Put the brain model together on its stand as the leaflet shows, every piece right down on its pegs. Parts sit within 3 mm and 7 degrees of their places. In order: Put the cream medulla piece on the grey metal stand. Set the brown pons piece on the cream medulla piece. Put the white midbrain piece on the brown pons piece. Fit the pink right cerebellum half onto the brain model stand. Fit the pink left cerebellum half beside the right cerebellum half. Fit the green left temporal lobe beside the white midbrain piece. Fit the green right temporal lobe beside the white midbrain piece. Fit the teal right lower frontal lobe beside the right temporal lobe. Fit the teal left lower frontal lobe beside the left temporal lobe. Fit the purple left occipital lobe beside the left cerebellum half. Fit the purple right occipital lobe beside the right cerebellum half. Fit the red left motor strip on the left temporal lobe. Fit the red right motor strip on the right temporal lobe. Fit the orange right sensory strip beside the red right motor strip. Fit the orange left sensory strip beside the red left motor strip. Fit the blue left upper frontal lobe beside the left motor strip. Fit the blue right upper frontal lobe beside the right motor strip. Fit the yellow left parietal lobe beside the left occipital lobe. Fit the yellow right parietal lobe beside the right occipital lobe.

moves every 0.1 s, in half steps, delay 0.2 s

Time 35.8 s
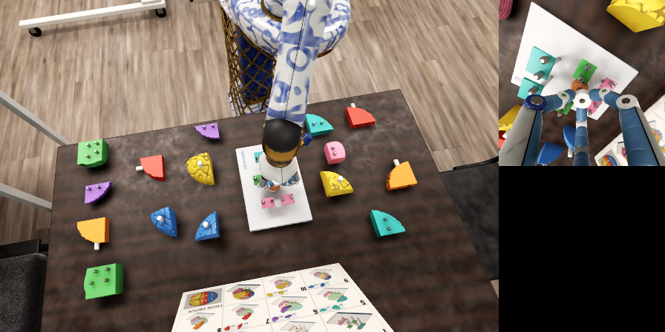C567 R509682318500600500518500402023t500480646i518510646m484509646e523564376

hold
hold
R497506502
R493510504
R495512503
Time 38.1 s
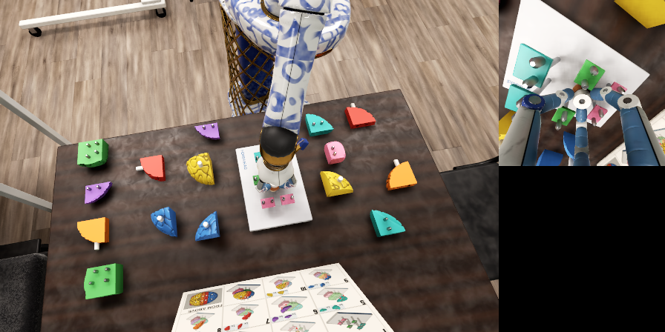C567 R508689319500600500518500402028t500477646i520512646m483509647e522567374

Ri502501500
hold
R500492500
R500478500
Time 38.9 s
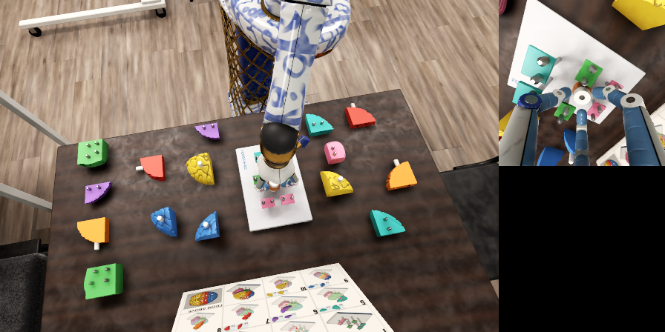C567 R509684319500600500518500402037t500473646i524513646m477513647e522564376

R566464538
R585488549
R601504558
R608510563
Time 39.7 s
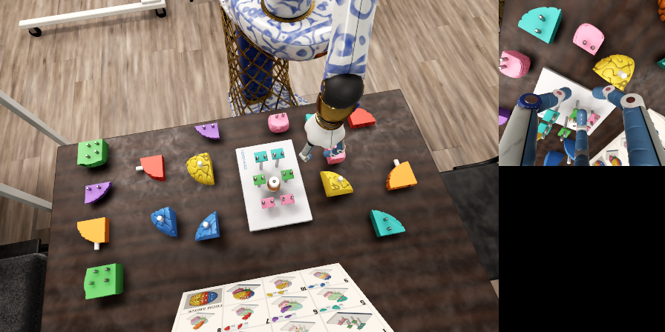C567 R539674337500600500518500402038t500473646i524513646m477513647e538549391

R551520531
R532516520
R517510511
hold
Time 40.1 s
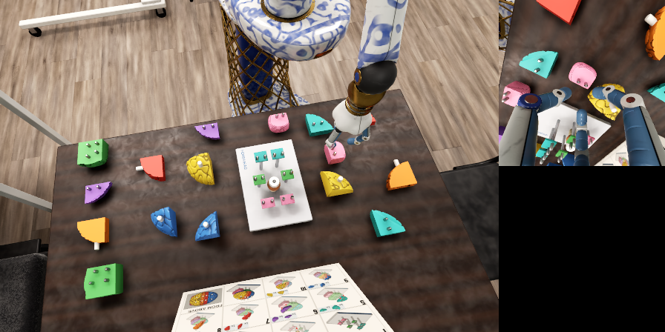C567 R555677346500600500518500402038t500473646i524513646m477513647e547549394

hold
hold
hold
R500500500
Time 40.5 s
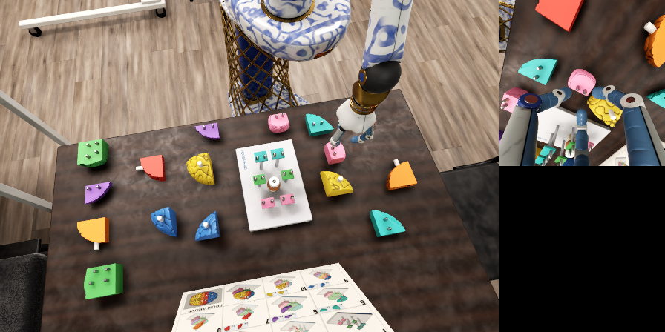C567 R557679347500600500518500402038t500473646i524513646m477513647e548550394

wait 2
R500506500t500494500i505503500m495503500
R500512500t500488500i510506500m490506500
R500514500t500484500i514508500m486508500
R498514501t500486500i513508500m487508500
R498516501t500491500
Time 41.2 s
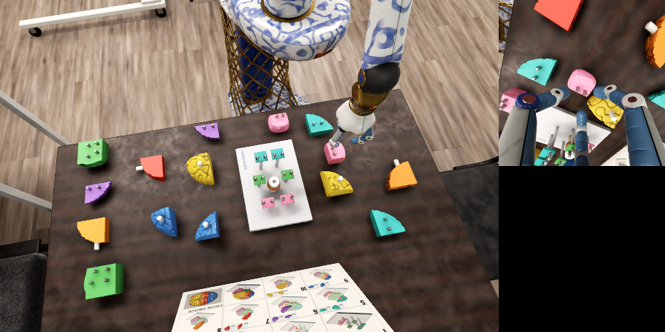C567 R558680347500600500518500402046t500468646i527515646m473515647e549550393

R498518501
R500516500m498501500
R501516502
R501516502
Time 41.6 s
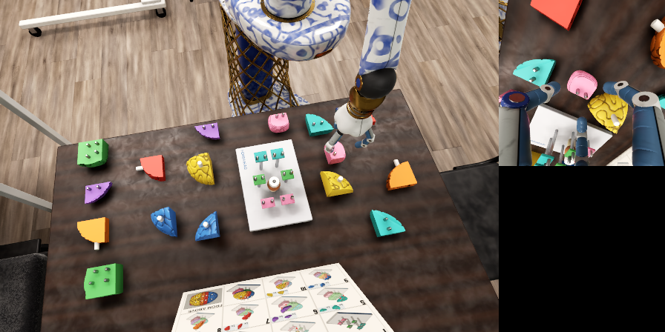C567 R557684347500600500518500402074t500455647i539523646m461523647e549552391

R498516501
R498516501500498500500
R498518501
R500522500
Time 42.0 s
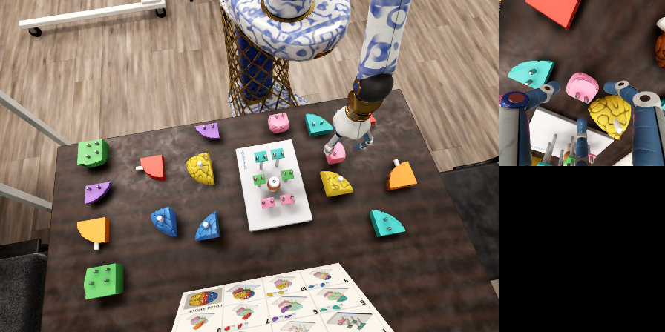C567 R557687348500600500518500402076t500454647i540523646m460523647e550555389

R499526498
R500532500
R500536500
R500532500
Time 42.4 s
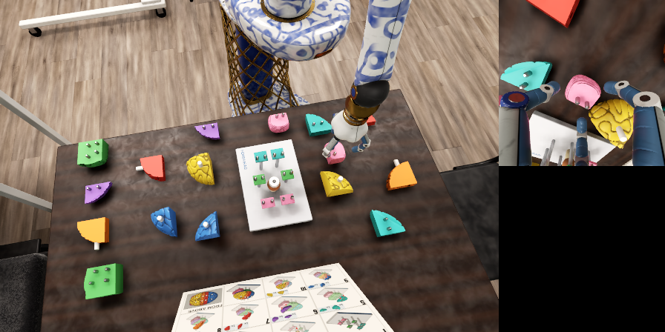C567 R557692348500600500518500402076t500454647i540523646m460523647e550558387

R500524500
R500512500
R500504500
hold
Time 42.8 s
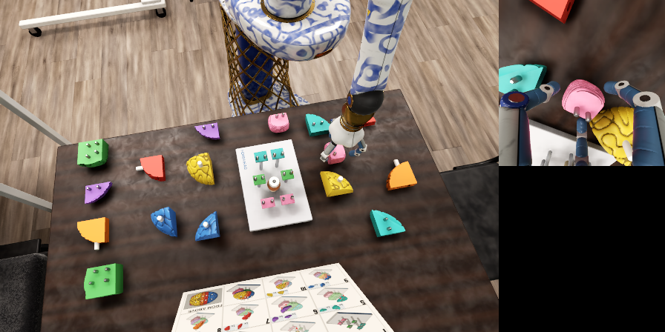C567 R557699348500600500519500402076t500454647i540523646m460523647e551563383

hold
Rt500503500i498499500m502499500
Rt500505500i496497500m504497500
hold
Rt500505500i496498500m504497500
Rt500505500i496498500m505498500
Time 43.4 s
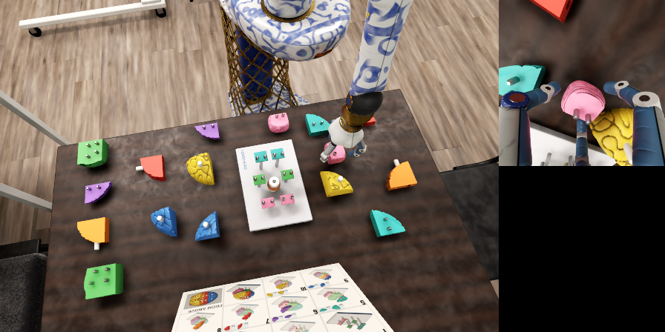C567 R557699348500600500519500402072t500456647i539522646m462522647e551563383

Rt500505500i496498500m505498500
Rt500505500i496498500m505498500
Rt500505500i496498500m505497500
Rt500505500i496498500
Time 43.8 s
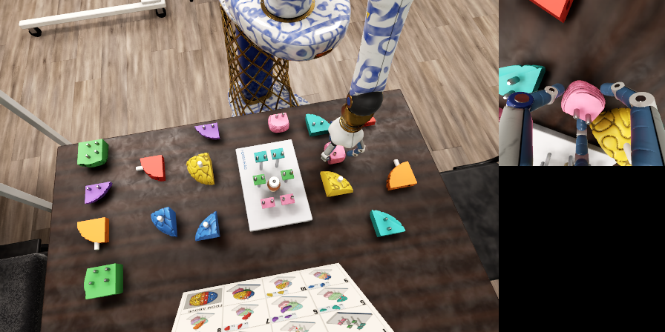C567 R557699348500600500519500402061t500462647i534520646m467519647e551563383

Rt500505500i496498500m505497500
Rt500501500i499499500m502499500
Rt500507498i491495498m510494497
Rt500513495i483490494m517490493
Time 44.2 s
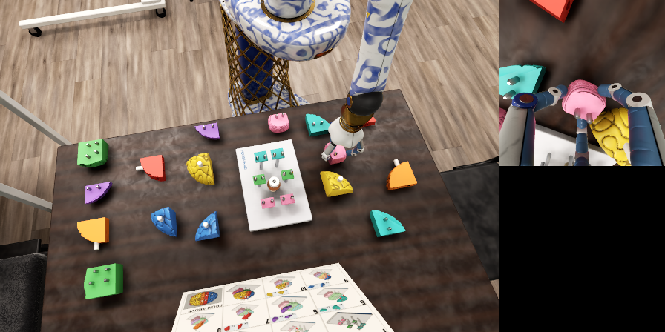C567 R557699348500600500519500402053t500467647i531518647m470517647e551563383

Rt500517493i478488491m522487490
R500498500m521488491
R500486500t500515495
R496470498500504500500
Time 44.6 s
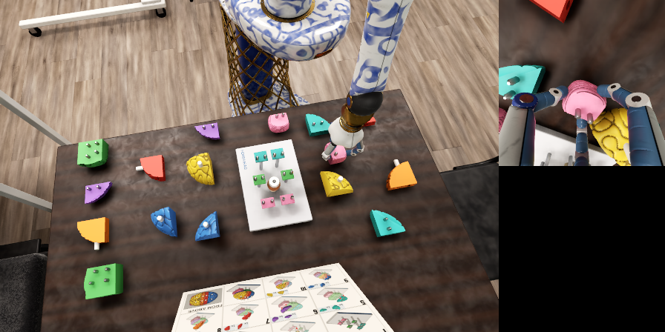C567 R557699348500600500519500402050t500469646i530517646m472516646e551563383

R488448489500514500500
R479434475500526500500
R466436460500542500500
R454444449500558500500
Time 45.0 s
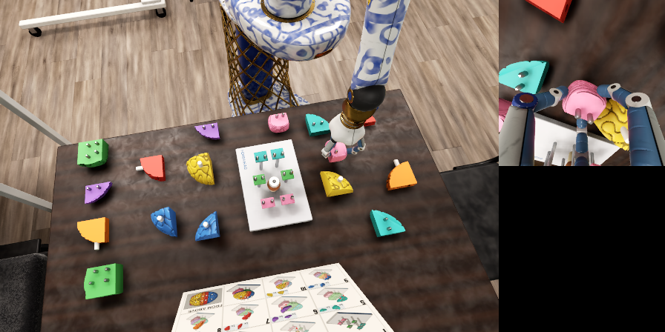C567 R555691346500600500512500401050t500469646i530517646m472516646e550559386

R446454440500566500500e497498499
R444464436500570500500
R443468435500570500500
R443468435498570501500
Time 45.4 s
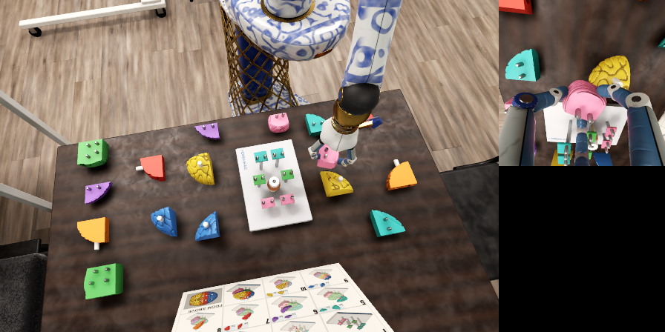C567 R545680335500600500469500405050t500469646i530517646m472516646e547555388

R443472435498570501500
R444480436500570500500
R445498438500566500500
R447516441498562501500
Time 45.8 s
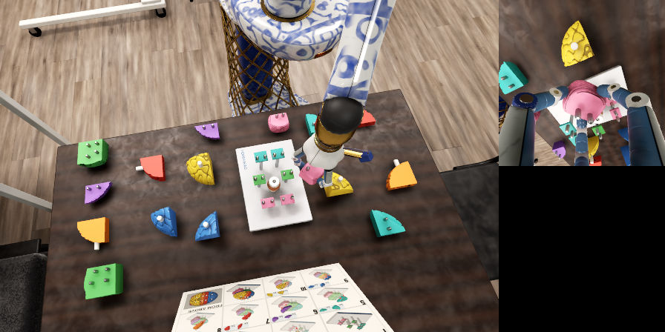C567 R533674321500600500425500433050t500469646i530517646m472516646e546559384

R456524452498554501500
R466522463498544501500
R476516475497528499500
R486510486497516499500
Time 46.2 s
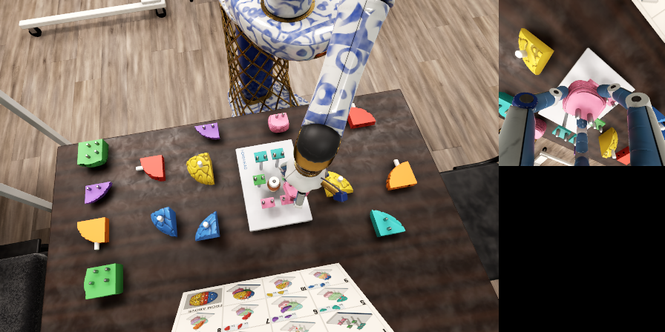C567 R523677310500600501404500471050t500469646i530517646m472516646e544569376

R493504493500508500500
R498500497500502500500
R500500500
hold
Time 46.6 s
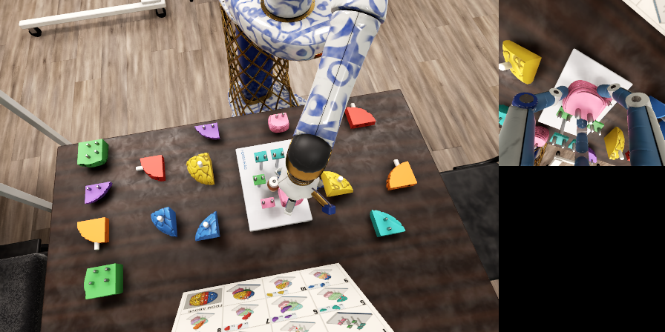C567 R520679307500600500402500483050t500469646i530517646m472516646e542574373

hold
hold
R499502503497502502500
R496508505494506502500
R498512504
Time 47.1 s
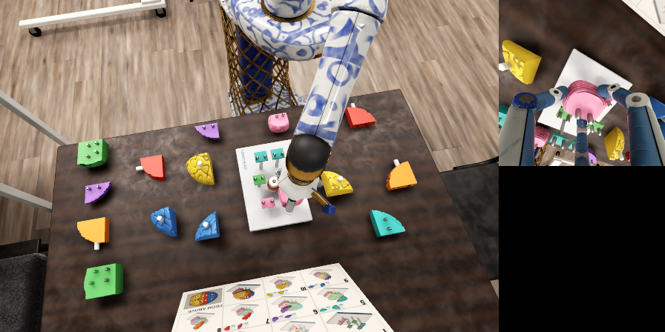C567 R520679307500600500402500482050t500469646i530517646m472516646e542573373

R498514501m521490491
R500516500
R500518500
R500520500
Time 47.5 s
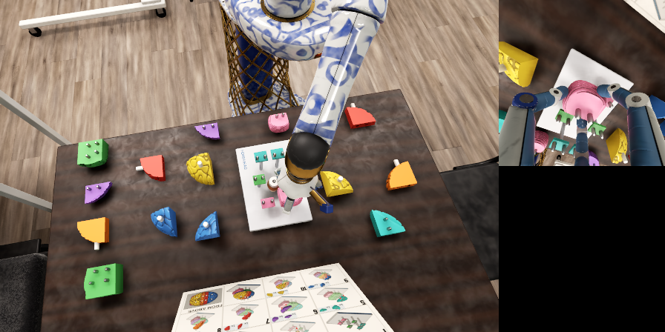C567 R519682307499600497401499485050t500469646i530517646m472517646e543573373

R501518497
R501508497
hold
R501502497
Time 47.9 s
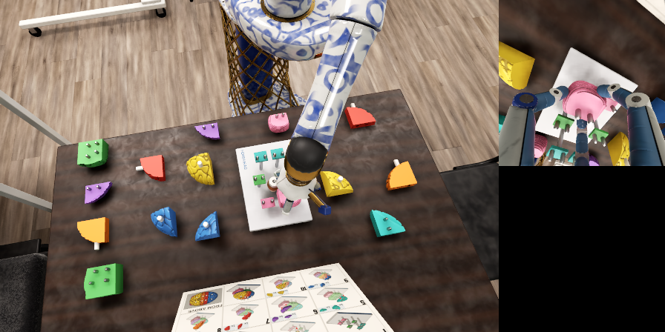C567 R519686308499600498401499485049t500469646i530517646m472516646e543576372

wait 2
R502502499t500507498i489494497m511495497
Rt500500501i499500500m501500500
Rt500499500i501500500m499500500
Rt500498500i501500500m499500500
